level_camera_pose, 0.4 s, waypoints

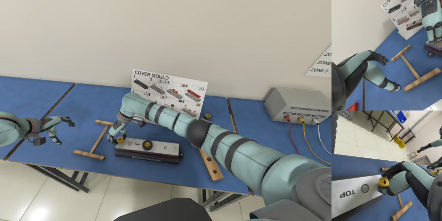R -200 562 327, 0 100 0, -85 0 -53, 24, tips 13 20 104, 20 57 105, 5 57 105. L -393 477 305, 6 100 3, -12 4 -99, 70, tips 13 2 104, 20 -81 105, 5 -81 106. Base. Head -16 45. Camera 648, 1 74 67, 100 -2 0
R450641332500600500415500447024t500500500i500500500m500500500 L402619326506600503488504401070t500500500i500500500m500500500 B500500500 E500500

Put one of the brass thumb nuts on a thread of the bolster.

R450641332500600500415500447010t501511497i499494498m500496499 Li500499500
